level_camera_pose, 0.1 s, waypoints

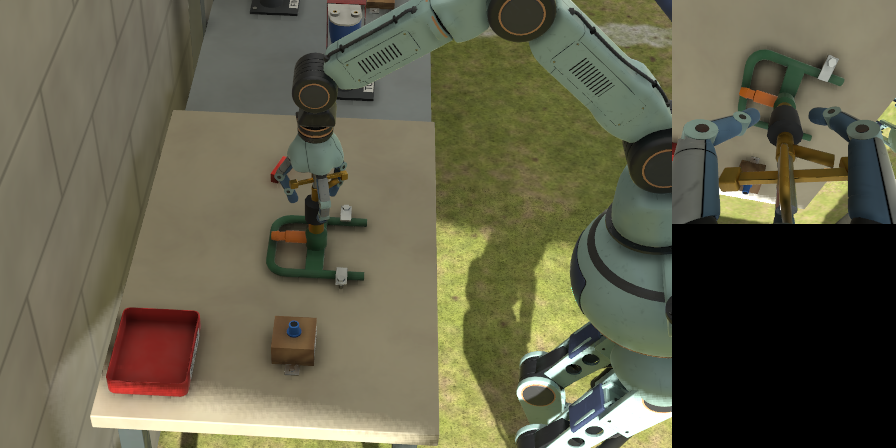R -17 1295 1456, 0 100 0, 97 0 -25, 64, tips 0 -39 146, 35 20 147, -35 20 146. Base. Camera 2265, 1 68 73, 100 -1 0
R496824614500600500597500475064t500500500i500500500m500500500 B500500500

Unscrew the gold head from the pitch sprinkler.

R496817614500600500596500473065t500499500
